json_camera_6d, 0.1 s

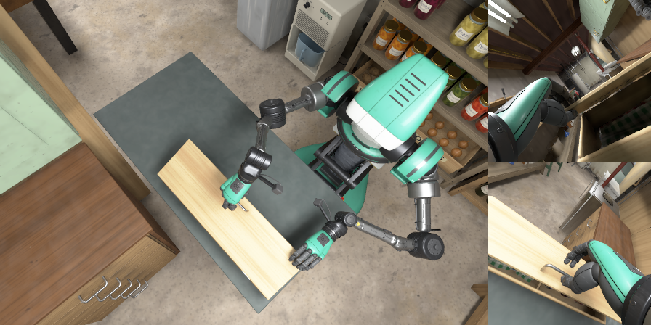R -23 130 1074, 0 33 94, -73 64 -23, 25, tips 15 27 124, 24 66 126, 6 67 125, -10 40 65, -22 39 59. L 171 326 1066, -62 69 39, 46 -9 88, 10, tips 15 -34 125, 21 -60 125, 4 -59 125, -13 -61 121, -27 -62 109. Base. Camera 1264, 5 -37 -93
{"right": {"position": [-0.023, 0.130, 1.074], "rotation": [0.682, 0.689, -0.246, -0.731, 0.644, -0.225], "gripper": 0.025, "thumb": [0.015, 0.027, 0.124], "index": [0.024, 0.066, 0.126], "middle": [0.006, 0.067, 0.125], "ring": [-0.010, 0.040, 0.065], "little": [-0.022, 0.039, 0.059]}, "left": {"position": [0.171, 0.326, 1.066], "rotation": [-0.641, -0.723, 0.259, 0.458, -0.089, 0.885], "gripper": 0.010, "thumb": [0.015, -0.034, 0.125], "index": [0.021, -0.060, 0.125], "middle": [0.004, -0.059, 0.125], "ring": [-0.013, -0.061, 0.121], "little": [-0.027, -0.062, 0.109]}, "base": [0.000, 0.000, 0.000]}

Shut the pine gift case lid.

{"right": {"position": [-0.023, 0.132, 1.078], "rotation": [0.682, 0.688, -0.246, -0.731, 0.644, -0.225], "gripper": 0.026, "thumb": [0.015, 0.027, 0.124], "index": [0.024, 0.066, 0.126], "middle": [0.006, 0.068, 0.125], "ring": [-0.010, 0.040, 0.066], "little": [-0.021, 0.039, 0.059]}, "left": {"position": [0.171, 0.326, 1.066], "rotation": [-0.641, -0.722, 0.259, 0.458, -0.089, 0.885], "gripper": 0.006, "thumb": [0.015, -0.038, 0.124], "index": [0.021, -0.059, 0.125], "middle": [0.004, -0.059, 0.125], "ring": [-0.013, -0.060, 0.121], "little": [-0.027, -0.061, 0.109]}, "base": [0.000, 0.000, 0.000]}
